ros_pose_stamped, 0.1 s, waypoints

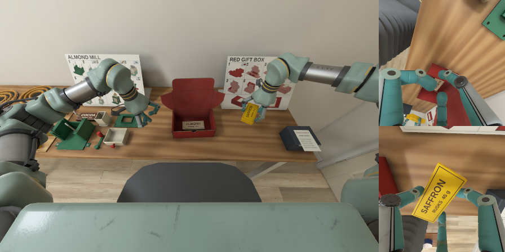R 509 -321 137, 0 -1 -100, -50 -87 1, 67, tips 0 -47 146, 33 20 146, -33 20 146. L 456 183 152, 1 -20 -98, 53 83 -17, 9, tips 0 0 147, 16 -9 108, -17 -9 109. Base. Head 0 55. Camera 98 -1 617, 57 0 -82, 0 -100 0
right_pose: {position: {x: 0.5088, y: -0.3212, z: 0.1366}, orientation: {x: 0.966, y: -0.258, z: -0.001, w: 0.003}}
right_gripper: {position: 0.0668}
right_thumb: {thumb_x: 0.0000, thumb_y: -0.0474, thumb_z: 0.1464}
right_index: {index_x: 0.0328, index_y: 0.0198, index_z: 0.1461}
right_middle: {middle_x: -0.0329, middle_y: 0.0199, middle_z: 0.1463}
left_pose: {position: {x: 0.4559, y: 0.1834, z: 0.1518}, orientation: {x: 0.273, y: 0.957, z: -0.097, w: 0.033}}
left_gripper: {position: 0.0093}
left_thumb: {thumb_x: 0.0000, thumb_y: -0.0001, thumb_z: 0.1467}
left_index: {index_x: 0.0163, index_y: -0.0093, index_z: 0.1083}
left_middle: {middle_x: -0.0166, middle_y: -0.0095, middle_z: 0.1086}
base: {forward: 0.0000, left: 0.0000, turn_left: 0.000}
head: {pan: -0.002, tilt: 0.961}

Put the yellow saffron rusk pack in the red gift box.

right_pose: {position: {x: 0.4997, y: -0.1890, z: 0.1367}, orientation: {x: 0.884, y: -0.467, z: -0.003, w: 0.000}}
right_gripper: {position: 0.0525}
right_thumb: {thumb_x: 0.0000, thumb_y: -0.0382, thumb_z: 0.1454}
right_index: {index_x: 0.0306, index_y: 0.0133, index_z: 0.1451}
right_middle: {middle_x: -0.0316, middle_y: 0.0143, middle_z: 0.1457}
left_pose: {position: {x: 0.4558, y: 0.1833, z: 0.1520}, orientation: {x: 0.274, y: 0.956, z: -0.097, w: 0.033}}
left_gripper: {position: 0.0090}
left_thumb: {thumb_x: 0.0000, thumb_y: -0.0003, thumb_z: 0.1465}
left_index: {index_x: 0.0168, index_y: -0.0093, index_z: 0.1087}
left_middle: {middle_x: -0.0170, middle_y: -0.0095, middle_z: 0.1084}
head: {pan: 0.001, tilt: 0.960}
